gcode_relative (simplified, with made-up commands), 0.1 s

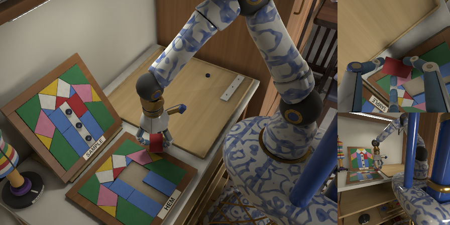R 380 250 61, 4 -10 -99, -52 85 -10, 48, tips 0 -31 146, 28 16 146, -29 16 146. Base. Camera -59 680 845, 46 -51 -73, -75 -66 -1

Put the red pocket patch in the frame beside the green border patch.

G91 G1 X-1.7 Y16.4 Z0.1 A-0.4 B0.4 C7.7 S34.0
